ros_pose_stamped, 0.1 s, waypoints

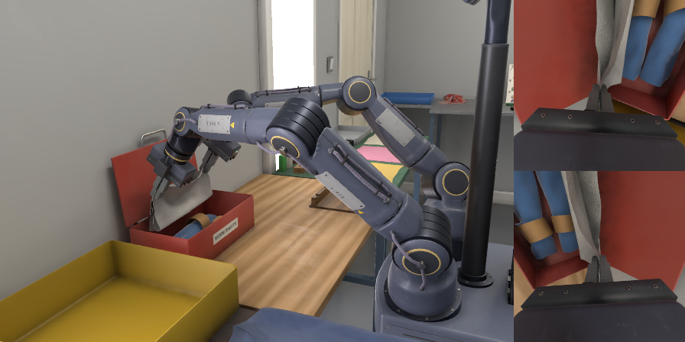R 695 10 188, 56 -1 -83, 83 0 56, 3. L 693 232 182, 56 0 -83, -83 0 -56, 3. Camera -61 1112 560, 45 -85 -28, -89 -46 -4
right_pose: {position: {x: 0.6949, y: 0.0103, z: 0.1880}, orientation: {x: 0.675, y: 0.676, z: 0.206, w: 0.211}}
right_gripper: {position: 0.0032}
left_pose: {position: {x: 0.6933, y: 0.2318, z: 0.1818}, orientation: {x: -0.677, y: 0.675, z: -0.207, w: 0.208}}
left_gripper: {position: 0.0032}

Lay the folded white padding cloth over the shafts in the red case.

right_pose: {position: {x: 0.7049, y: 0.0110, z: 0.1780}, orientation: {x: 0.674, y: 0.675, z: 0.209, w: 0.213}}
right_gripper: {position: 0.0000}
left_pose: {position: {x: 0.7032, y: 0.2325, z: 0.1716}, orientation: {x: -0.676, y: 0.675, z: -0.209, w: 0.210}}
left_gripper: {position: 0.0000}
